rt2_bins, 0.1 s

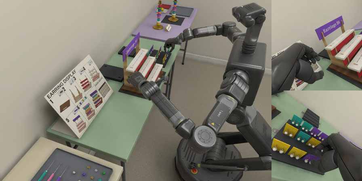R 556 -348 73, 18 2 -98, 98 -5 18, 8, tips 15 30 124, 15 63 125, 6 44 74, -10 40 66, -22 39 60. L 509 290 224, 30 -48 -82, -78 37 -50, 30, tips 15 -25 125, 21 -70 126, 4 -69 125, -13 -70 121, -28 -72 109. Base. Camera 106 1131 977, 34 -68 -66, -89 -45 0

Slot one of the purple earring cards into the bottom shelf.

0 128 128 126 128 128 128 232 128 128 128 128 128 128 128 128 128 128 128 128 128 128 128 128 128 128 128 128 128 173 128 128 128 128 128 128 128 128 128 128 128 128 128 128 128 128 128 128
